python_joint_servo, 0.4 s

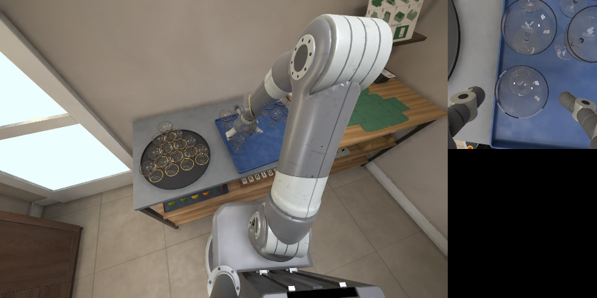R joints 10 23 12 124 -4 22 63, 562 35 154, 24 10 -96, 36 -93 -1, 100, tips 0 -63 176, 30 124 157, 0 60 178, -30 122 159. Torso joints 862. Camera 10 152 859, 55 -3 -84, -5 -100 0
arm.servo_j([0.177, 0.408, 0.218, 2.165, -0.064, 0.381, 1.092])
arm.gripper.move(0.100)
arm.move_thumb(0.000, -0.063, 0.176)
arm.move_index(0.030, 0.124, 0.157)
arm.move_middle(0.000, 0.060, 0.178)
arm.move_ring(-0.030, 0.122, 0.159)
torso.move(0.862)

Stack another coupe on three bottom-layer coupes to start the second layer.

arm.servo_j([0.171, 0.423, 0.210, 2.169, -0.063, 0.357, 1.100])
arm.move_thumb(0.000, -0.062, 0.176)
arm.move_index(0.030, 0.124, 0.158)
arm.move_middle(0.000, 0.061, 0.178)
arm.move_ring(-0.030, 0.125, 0.156)
